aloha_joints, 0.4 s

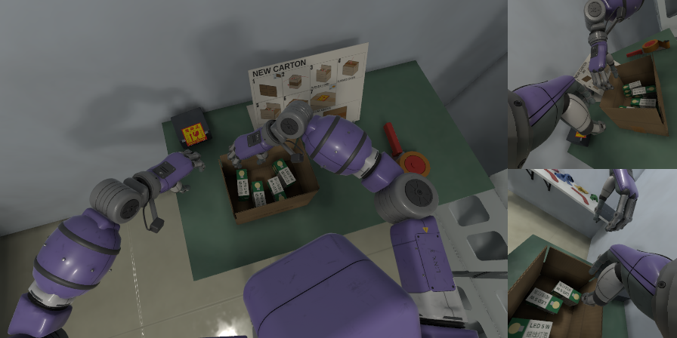R joints 108 8 -82 63 108 -66 -44, 534 118 243, 0 2 -100, -7 100 2, 43, tips 15 18 125, 21 76 126, 4 76 125, -13 76 122. L joints 128 84 -99 115 102 -47 -11, 475 271 303, 16 -13 -98, -75 63 -21, 43, tips 22 -20 125, 21 -79 125, 4 -78 125, -12 -77 122. Torso joints 464. Base. Camera 234 121 987, 35 -2 -94, -4 -100 0
[2.231, 1.460, -1.731, 2.014, 1.788, -0.818, -0.190, 0.45, 0.022, -0.020, 0.125, 0.021, -0.079, 0.125, 0.004, -0.078, 0.125, -0.012, -0.077, 0.122, 1.887, 0.133, -1.424, 1.094, 1.891, -1.157, -0.768, 0.45, 0.015, 0.018, 0.125, 0.021, 0.076, 0.126, 0.004, 0.076, 0.125, -0.013, 0.076, 0.122, 0.464, 0.000, 0.000, 0.000]

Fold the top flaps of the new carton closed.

[2.231, 1.459, -1.731, 2.014, 1.788, -0.818, -0.189, 0.30, 0.055, -0.105, 0.074, 0.026, -0.138, 0.102, 0.004, -0.152, 0.104, -0.017, -0.143, 0.100, 1.887, 0.133, -1.425, 1.094, 1.891, -1.157, -0.768, 0.45, 0.015, 0.018, 0.125, 0.021, 0.076, 0.126, 0.004, 0.077, 0.125, -0.013, 0.076, 0.122, 0.464, 0.000, 0.000, 0.000]
